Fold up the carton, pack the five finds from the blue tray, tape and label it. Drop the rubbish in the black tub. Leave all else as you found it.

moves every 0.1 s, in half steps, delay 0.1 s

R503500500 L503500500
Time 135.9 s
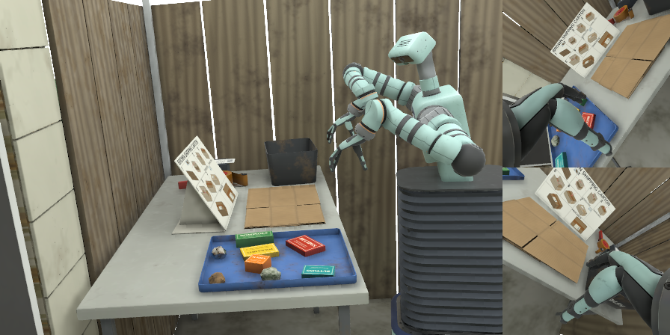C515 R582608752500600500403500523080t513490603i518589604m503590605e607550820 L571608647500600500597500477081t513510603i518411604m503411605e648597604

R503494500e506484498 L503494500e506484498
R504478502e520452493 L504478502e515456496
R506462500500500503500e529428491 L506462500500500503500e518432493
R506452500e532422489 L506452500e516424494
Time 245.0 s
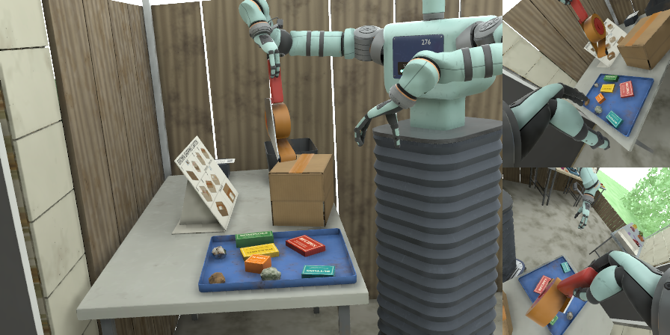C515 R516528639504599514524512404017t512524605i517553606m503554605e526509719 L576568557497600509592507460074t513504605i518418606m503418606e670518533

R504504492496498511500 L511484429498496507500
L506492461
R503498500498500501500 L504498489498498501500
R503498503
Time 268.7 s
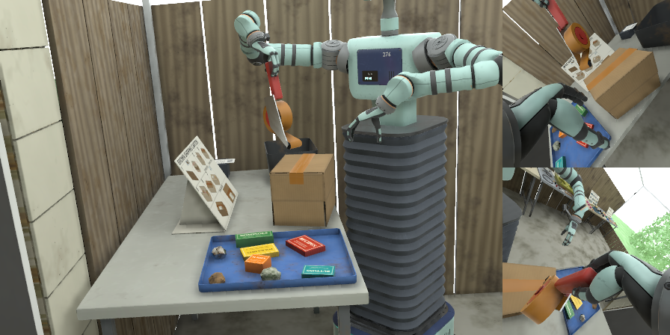C515 R516534700504600498556496417017t514523605i519552606m505554605e505519785 L586588655492599513597510476074t513504605i517418605m503418605e682538625

Re499520496 Le500520497
R503496503
hold
hold
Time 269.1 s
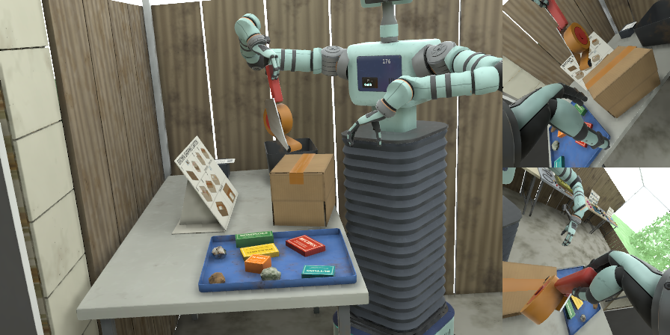C515 R516536700504600498556496417017t514523605i519552606m505554605e505524784 L586590655492599512597511476074t513504605i517418605m503418605e682542624

R503500503
R498502504499502498500
R483506511494510492500
R470510523488518486500
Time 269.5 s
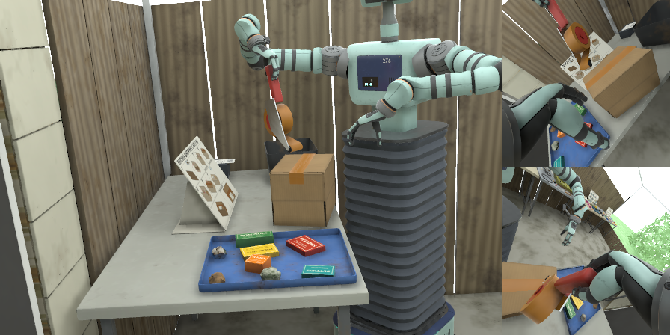C515 R516536701505600497554495416017t514523605i519552606m505554605e505524785 L586590655492599513597511476074t513504605i517418605m503418605e682542624

R457514533485524482500
R448516541482528476500
R445518546484530472500
R442518549487532469500
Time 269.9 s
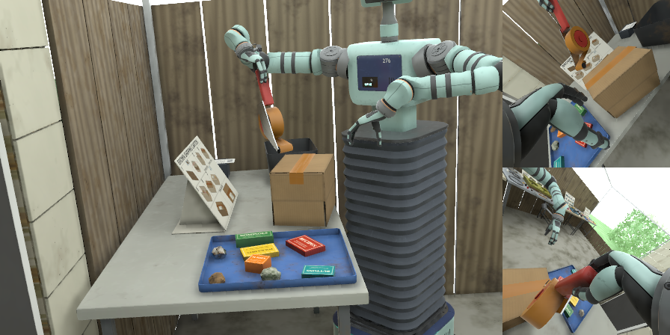C515 R505540708519597483535477409017t514523605i519552606m505554605e506529798 L586590655492599513597511476074t513504605i517418605m503418605e682542624

R443516550490534466500
R447516552493534467500
R451516557500534469500e520518546
R455520558506536469500e522522545
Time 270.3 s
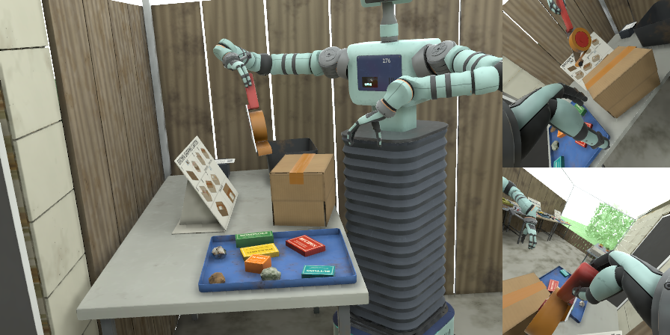C515 R493543718536588469503466406016t514524604i519552606m505553605e511532812 L586590655492599513597511476074t513504605i517418605m503418605e682542624

R464526559511538473500e523512543
R474532559515538477500e526504546
R481532558519538482500e530494548 Le499500498
R488544557524538485500e529492547
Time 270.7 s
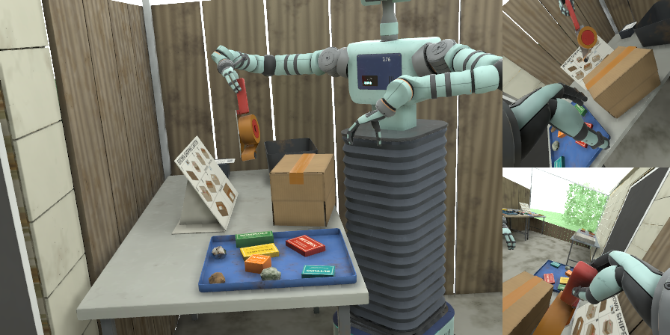C515 R485550732543583465469477408016t514523605i519552605m505553605e517535822 L586590655492599513597510476074t513504605i517418605m503418605e682542624

R492542556525540489500e540460550
R501550554526540494500e541444546
R510558552526538497500e539448538
R515564552527538498500e537466534
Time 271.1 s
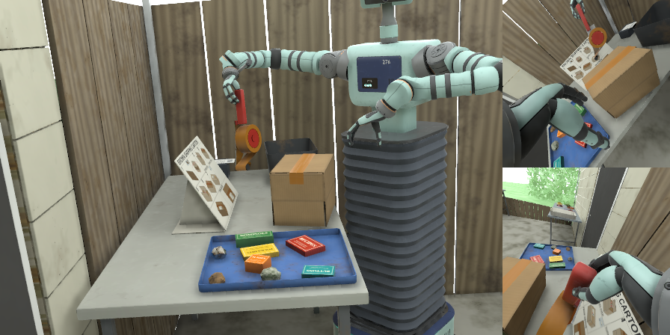C515 R483561744538587468441497419016t514523605i519552605m505553605e525528832 L586590655492599512597511476074t513504605i517418605m503418605e682543624

R521576550528538500500e530494530
R523578549528538502500e528508531
R524580548527536504500
R527578545525532505500
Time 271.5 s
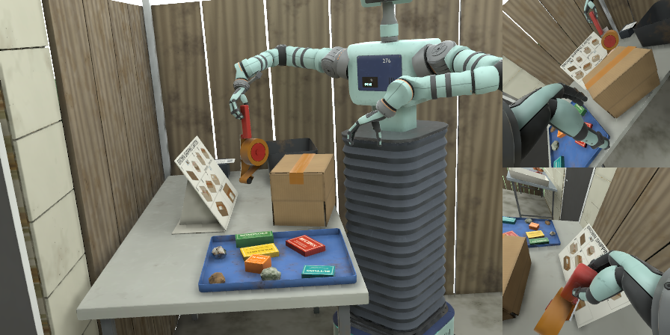C515 R488578755530593477420511441017t514523605i519552605m505553605e532525840 L586590655492599513597511476074t513504605i517418605m503418605e682542624

R528572537521528506500
R523558528515522506500
R513530515
R504508505503504500500
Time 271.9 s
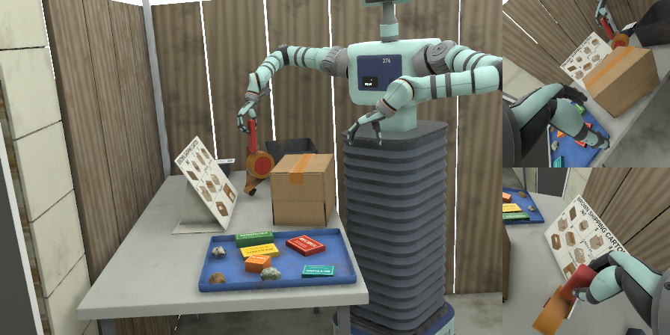C515 R492593762522596485410514459017t513523605i519551605m505553605e535526843 L586590655492599513597511476074t513504605i517418605m503418605e682542624

hold
hold
R500530503484498490500
R496560511466498481500t504524492i498482492m499493497
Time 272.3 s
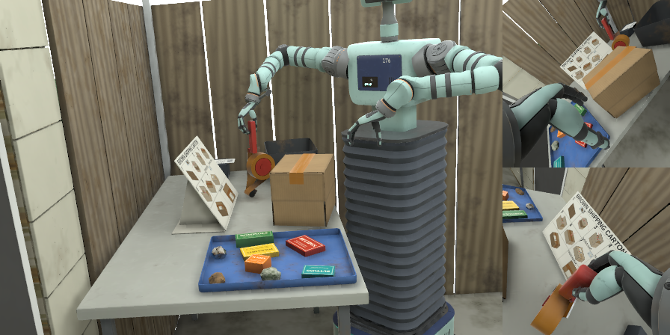C515 R492596762525595480410515458017t513523605i519551605m505553605e535527843 L586590655492599513597511476074t513504605i517418605m503418605e682542624

R482556541462500480500
R469556573466500484500
R463564583477498488500t506526491i497486495
R464574582491494492500
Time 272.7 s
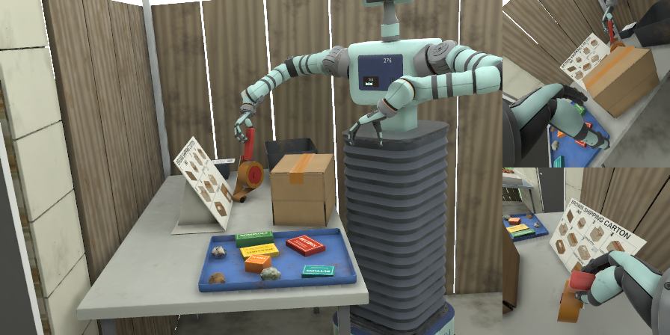C515 R488604772532585458412511454019t507523604i521549604m506560606e543540849 L587590655492599513597511476074t513504605i517418605m503418605e682542624

R468582577499494496500
R470586570502496496500
R473588564503496497500t510517495i493480492m500490497
R475594560504496499500t510512497m500493498
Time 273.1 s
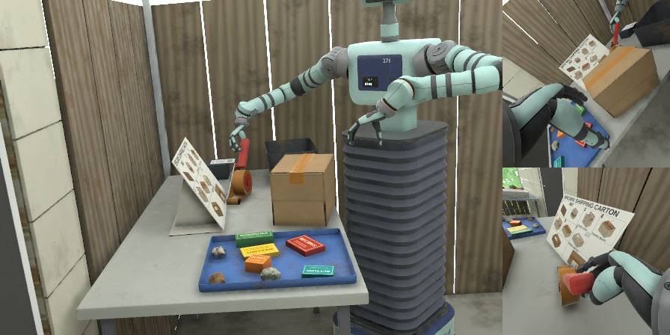C515 R481619788534580450414505450009t505534600i527559607m504553605e550562848 L586590655492599512597511476074t513504605i517418605m503418605e682542624

R481612555509496498500t508512497i488474492m500495498
R503486479503500497500
hold
Rt503508497i497479493m500498500
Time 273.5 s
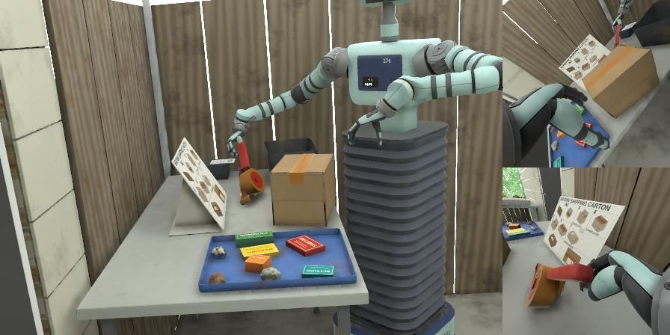C515 R478621791532578446414501449000t512542599i518546604m504547603e551571844 L586590655492599512597510476074t513504605i517418605m503418605e682542624

R506498498506500498500t503507497m500497499
hold
R501502502t504509496i500488495m500496499
Rt503504499i500491497m500498500
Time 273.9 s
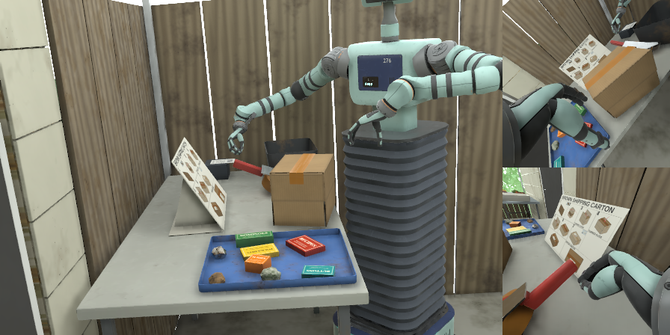C515 R479621790534579449414504449000t511541599i517544604m503546603e550567845 L586590655492599512597511476074t513504605i517418605m503418605e682542624

Rt501492505i501500502m500500503
Ri500500502m500499502
Rt501495503m500498501
Rt501500501m500496500
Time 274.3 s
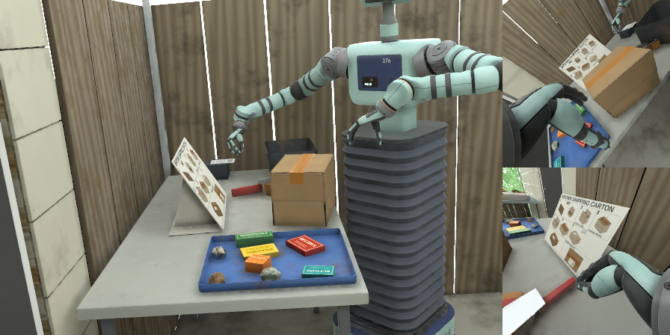C515 R479621790534579449414504449000t512535604i518544606m503546605e550567845 L586590655492599512597511476074t513504605i517418605m503418605e682542624

Rt501504498i500494498m500498499 Lt500501500i501501500
R501494483497492503500t501501499i500498499m500503500 L500502497503500503500t500495500i501507500m500506500
R505482456494478508500t501488501i501513502m500514501 L501502489505500509500t500489500i500506500m500511500
R514472433491468511500t501476501i500523501m500525501 L503504482509500514500i500505500
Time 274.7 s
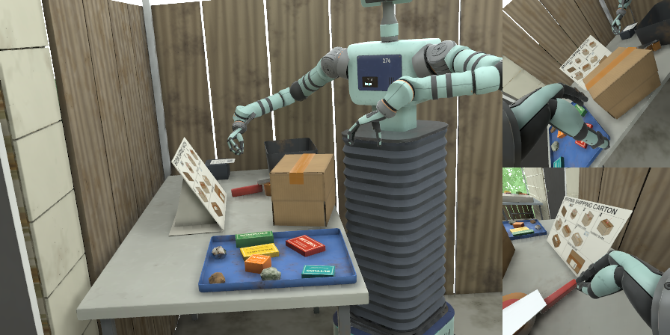C515 R479620788535579449417502445000t512535603i518542606m503545605e550567845 L586590655490599514596513477069t513502605i518422605m503420605e682542624

R526464416489460515500t500474501i500524500m500520500 L506506482514498517500t500498499i500506500m500505500
R538460405487456519500t500481500i499519498m500517499 L509508482517496520500t500498499i500505500
R548458402487458522500 L513510484518494521500t500496500i500505500m500503499
R558460402489462525500m500505500 L514512486520492520500t501482499i500511500m500507499
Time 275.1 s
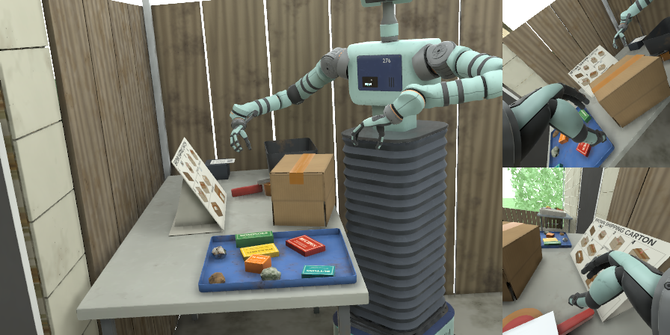C515 R486612769540580454438487423046t513509605i518568606m503569605e545570840 L587591651477594524594528481055t513495604i518428605m503428605e689545626

R564462402492466528500 L515512487522488520500t500499500i500500501m500501500
R564466402495472528500 L514514486524486519500i500498500m500498500
R565470404496476527500 L513516484525484518500
R561474407498484525500 L511516483524484516500m500498500
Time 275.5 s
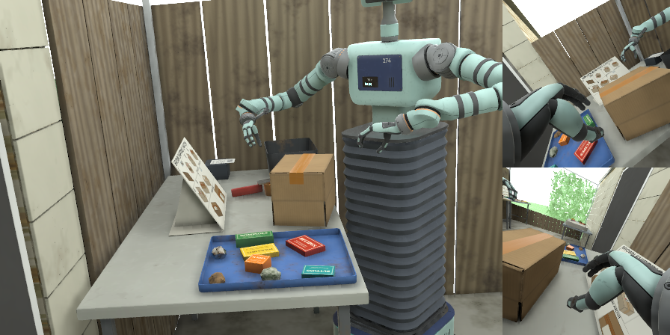C515 R499604747532586460463473411052t513507605i518571605m503572605e543573837 L589593648461584537590544496048t513490604i518430606m503430605e697553631

R550480416501492523500 L509516482520486515500
R532488445502496514500 L505512488513490510500
R513496478 L502506496507494505500
hold
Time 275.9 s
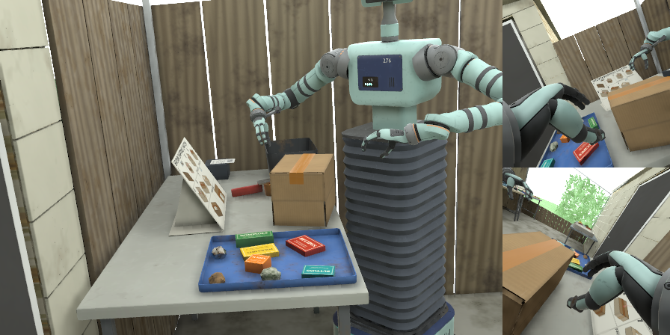C515 R507600732523590463472469409052t513507605i518571605m503572605e539574833 L590595645450575543585551510052t513493604i518429605m503429605e702564638

hold
R500500500 L501500502
hold
hold
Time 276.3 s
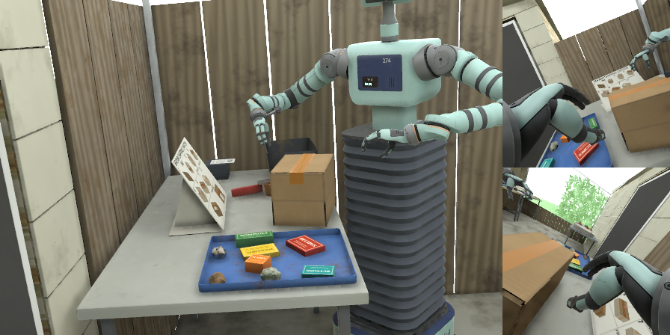C515 R508600732523590462472469409052t513507605i518571605m503572605e538574832 L590595645449575543585551511052t513493604i518429605m503429605e702565639

L500500500
hold
L500502500
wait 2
L500500500 B500500499
B501503494
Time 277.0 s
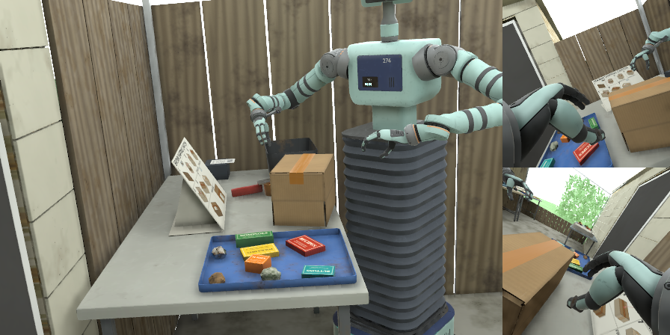C515 R507600732523590462472469409052t513507605i518571605m503572605e538574832 L590595645449575543585551511052t513493604i518429605m503429605e702565639

B502507486
B503511478
B505516469
B506521460
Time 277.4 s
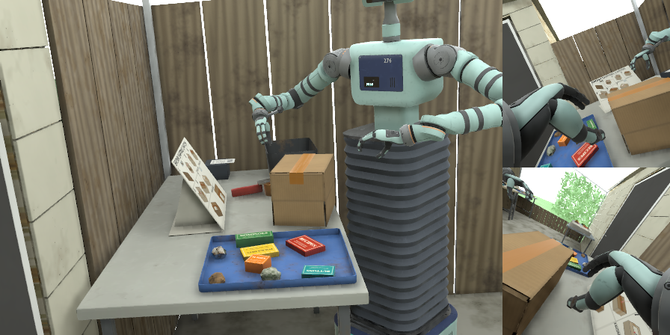C515 R509600735521590461467469411052t513507605i518571605m503572605e544574833 L586595644452575546586551506052t513493604i518429605m503429605e699565633

B507524452
B509527445
B510531439
B511534434
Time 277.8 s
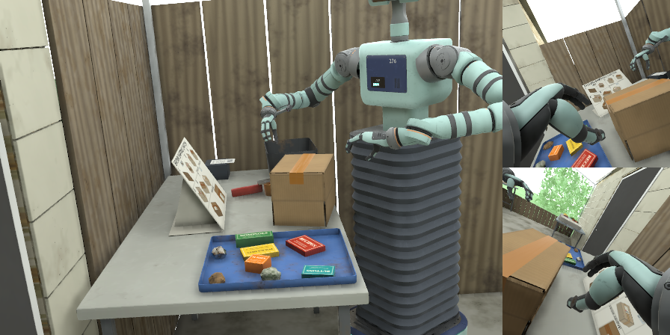C515 R514600743515590458454469417052t513507605i518571605m503572605e562574835 L577595641460575553585551493052t513493604i518429605m503429605e687565614

B512536429
B513537425
B513538423
B514540421
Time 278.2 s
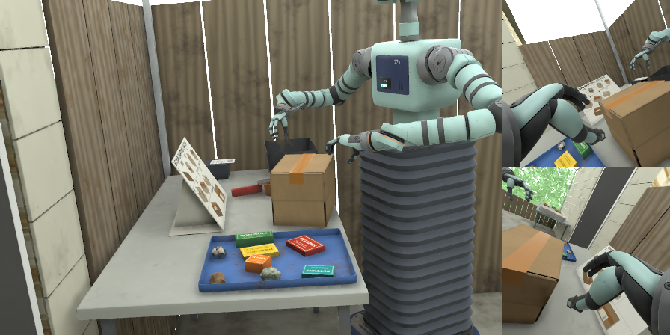C515 R525600754504590456434469431052t513507605i518571605m503572605e597574830 L559595639474575561581551471052t513493604i518429605m503429605e657565583

B514540420
B513539421
B513539423
B513538425
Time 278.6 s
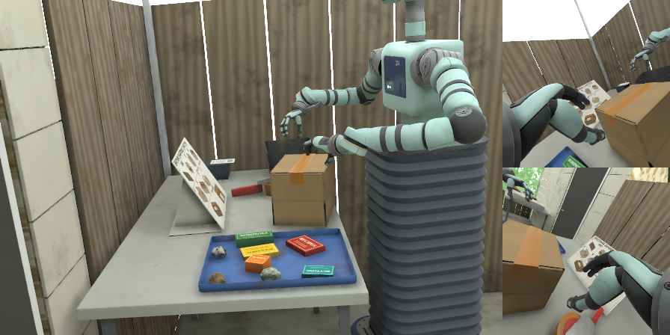C515 R536600761494590456421469447052t513507605i518571605m503572605e620574821 L545595641488575566573551455052t513493604i518429605m503429605e632565568

B512535429
B511533434
B510530440
B509527446
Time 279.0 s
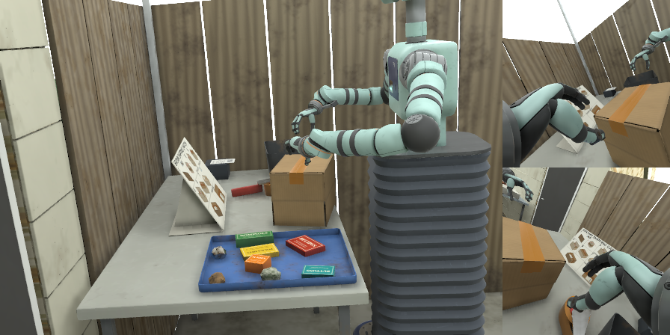C515 R548600765485590459412469465052t513507605i518571605m503572605e643574806 L531595646502575567561551440052t513493604i518429605m503429605e600565556

B507524453
B506520461
B505516470
B503511478
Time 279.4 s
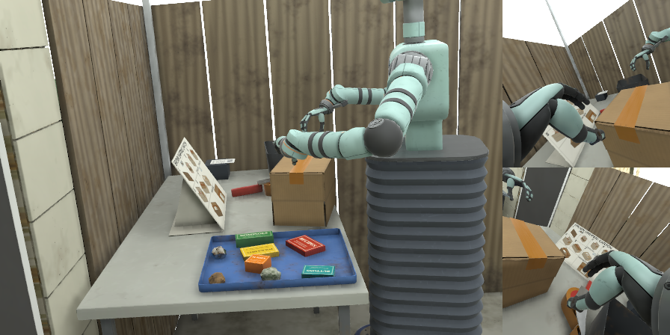C515 R556600767479590461408469478052t513507605i518571605m503572605e657574793 L523595651511575566553551432052t513493604i518429605m503429605e577565552

B502506487
hold
R503502503
hold
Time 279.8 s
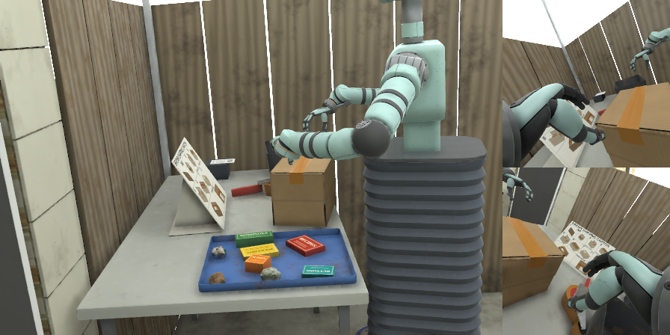C515 R557600767478590462407469481052t513507605i518571605m503572605e661574789 L521595653514575565551551431052t513493604i518429605m503429605e570565552

hold
hold
R494514487490504503500 L503518500513502497500
R487528475479510510500 L508536504528502493500
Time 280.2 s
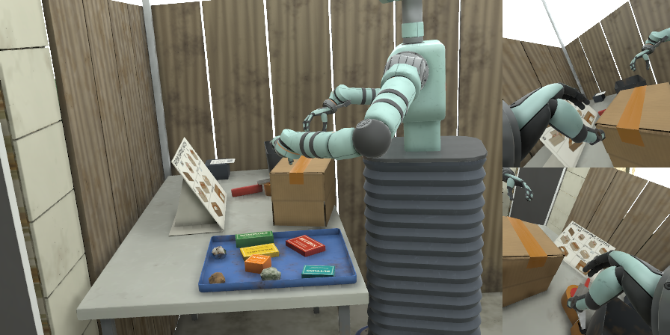C515 R557600767478589461407468481052t513507605i518571605m503572605e660574789 L521595653514574566550552431052t513493604i518429605m503429605e570565552

R485540463470514514500 L512552508538496489500
R486552452464520520500 L514566514540488485500e585622570
R489560447464524522500 L518574519530472483500e603610576
R494562443467526523500 L523576518517456483500e609580565
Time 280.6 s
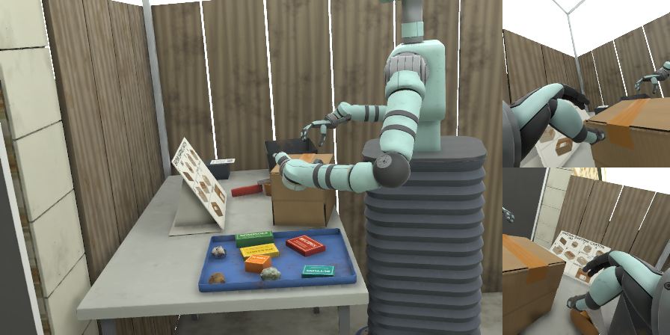C515 R553610757461574445411455502052t513507605i518571605m503572605e662588776 L524607656515551584560563451052t513493604i518429605m503429605e584588563

R495556444477522519500 L523566512503450487500
R495548450487518516500 L519552505492448494500
R495538457492514512500 L515540496486452499500
R495528465496510508500 L511530491484462500500
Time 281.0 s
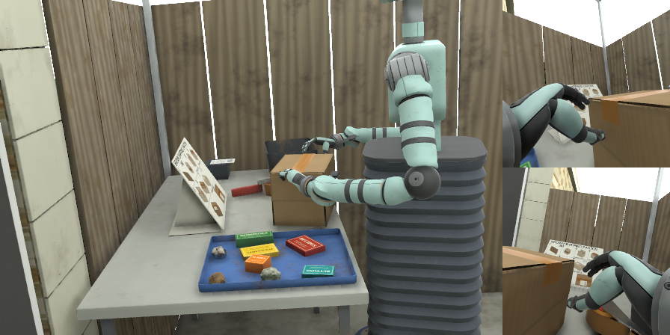C515 R551621746443558442420445523052t513507605i518571605m503572605e664603751 L527621658487550585578558478052t513493604i518429605m503429605e606601573

R497516481 L506516495490478501500
R499506496500502500500
hold
hold
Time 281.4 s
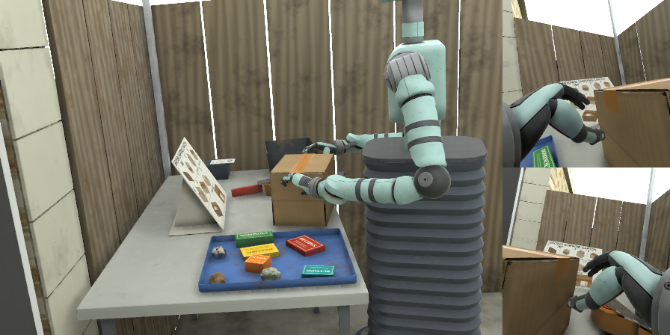C515 R550624742439556443422443527052t513507605i518571605m503572605e664606743 L528623657475555580581557485052t513493604i518429605m503429605e613601574

hold
hold
L500502500
R498502501 L498504501
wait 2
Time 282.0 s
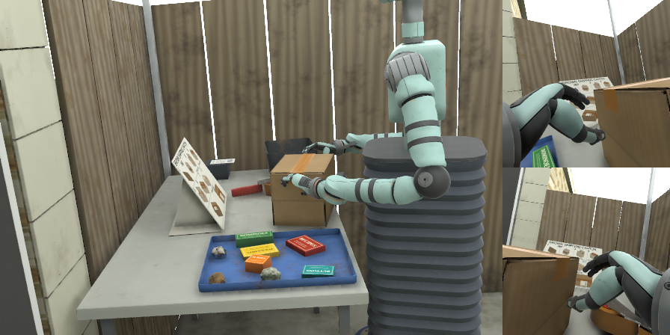C515 R550624742440556443422443527052t513507605i518571605m503572605e664606743 L528624657475555580580557485052t513493604i518429605m503429605e613601574

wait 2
L500500500e512506514
Le527514532
L501500502e535520549
Le541522565
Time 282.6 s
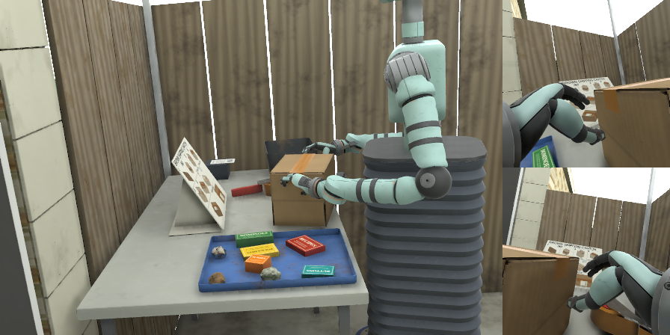C515 R550624742440556443422443527052t513507605i518571605m503572605e663606743 L528624657475555580580558485052t513493604i518429605m503429605e615603578

L500502500e539520574
Le527512553
hold
R500500500
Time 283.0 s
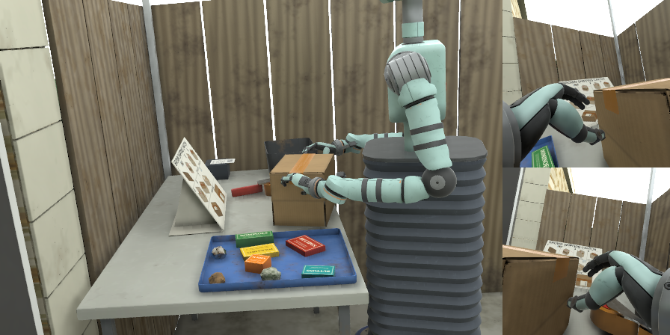C515 R550624742440556443422443527052t513507605i518571605m503572605e663606743 L528624657475555580580557485052t513493604i518429605m503429605e623606591

hold
hold
R496508485 L504508515e497500500
R493516470 L509516529e493500498
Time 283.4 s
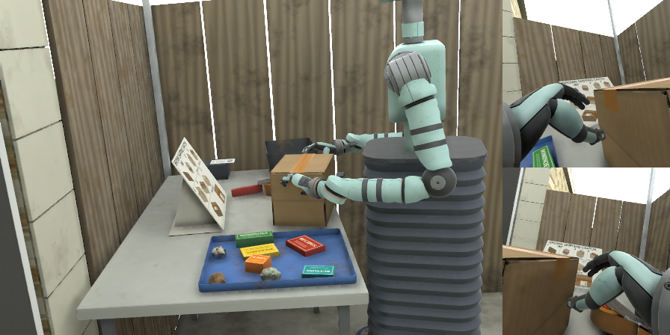C515 R550623742440556443422443527052t513507605i518571605m503572605e664606743 L528624657475555580580557485052t513493604i518429605m503429605e623607591

R493516470 L507516530e493502498
R494512474 L506512523e494502502
R495506481 L505506519
R497502487 L504502515
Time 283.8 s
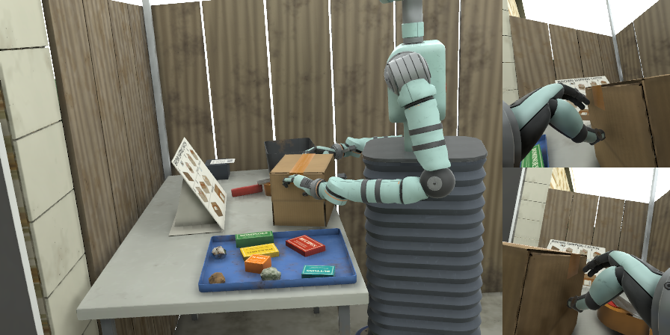C515 R549626736439556443422443527052t513507605i518571605m503572605e662607739 L529627663475555580580558485052t513493604i518429605m503429605e622607592

R497502490 L503502510
R498498491 L502498509
R498480491 L501480507
R496462493 L501460507499500498500
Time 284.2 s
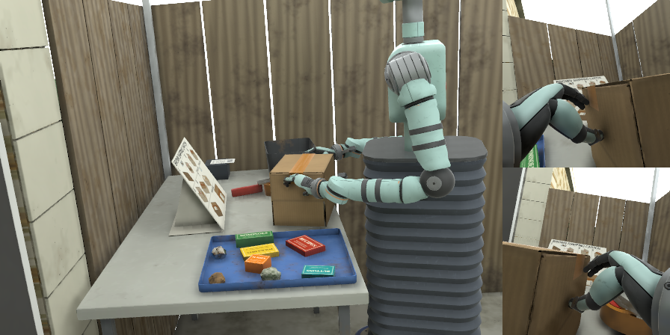C515 R548626735439556443422443527052t510507604i517572605m503572605e662607738 L530627665475555579581557485051t510492604i516428605m503429605e622607592

R495466494498498491500t504499500 L502464506498500491500t504501500
R489478493495494481500e489494543 L502476506496500480500e512506537
R482480494490492466500t505499500e468498540 L500482506492498465500t505501501e508510550
R475482492489490452500t506499500e448502541 L495482504490494451500t506501501e489512543
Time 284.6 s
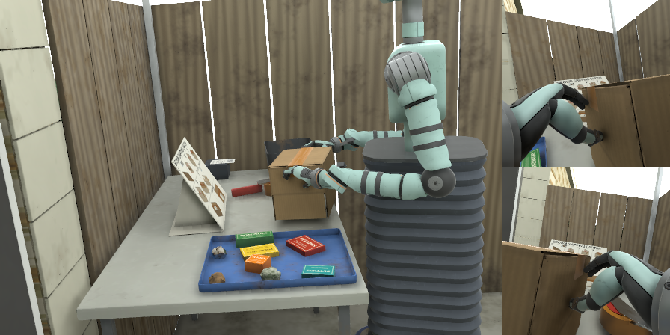C515 R548619734444559442418449527052t510507604i516572605m503572605e662605745 L530619665479559578585551485052t510493604i516428605m503429605e623607593

R471486493488490445500i503500501e428500548 L494488502488492442500t507501501i503500501e463510521
R468492493487492441500t507499501 L496494501488490439500i505500501e437508493
R467498491489490437500t508499501 L496498501490490438500t508501500i504500500e417504476
R468502490490490435500i504499501 L496500501489490437500t509502500i504500500
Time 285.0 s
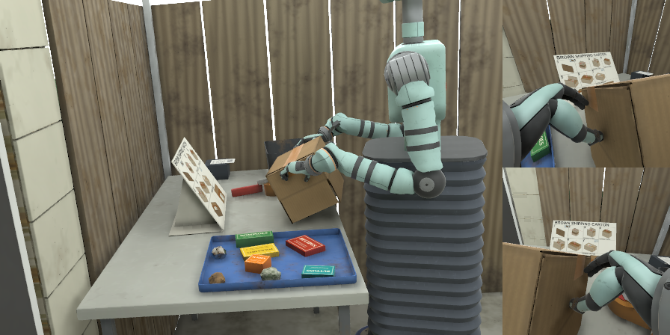C515 R542617734479570432403494524052t510507604i515572605m503572605e643603761 L530617663504570571599505489052t510492604i516428605m503429605e611609595

R468508490492490434500t509499500i504499500 L494508502490490435500i504500500
R470516492493490435500i504499500 L495518504493490435500t509501501i504500501
R471528490494490437500t505504500i502498500m500498500 L498528504494492437500t510501501i504500501
R471536488494490437500t503512500i501493500m500496500 L500536503496492439500
